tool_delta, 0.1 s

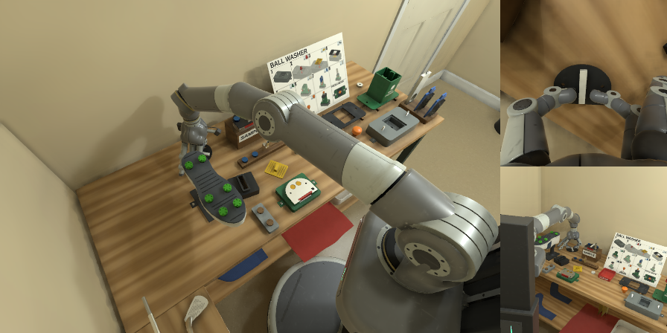R -207 858 697, 0 100 0, -23 0 -97, 22, tips 0 -24 158, 30 120 161, 0 21 159, -30 124 158. Base. Camera 875, 0 81 59, 100 0 0

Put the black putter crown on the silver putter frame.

R500500506500500500497t500501500i500504496m500499500r500499501 B500500500
